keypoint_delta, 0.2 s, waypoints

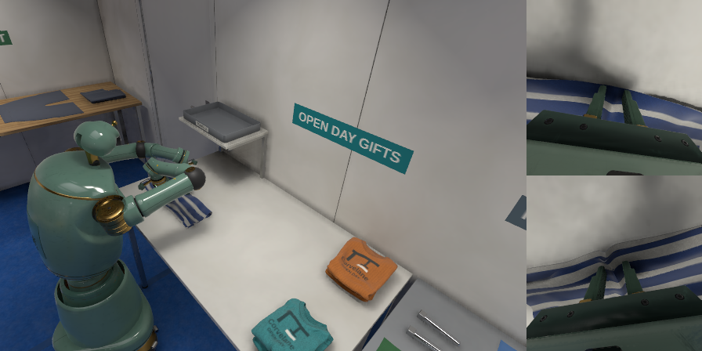R -430 981 1191, 13 98 13, -69 0 72, 30. L -354 983 1268, 1 100 1, 70 0 -71, 30. Base. Camera 997, 3 56 83, 100 -5 0

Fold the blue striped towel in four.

R501504502496501500502501494 L499504501499499502505499496 B500500500
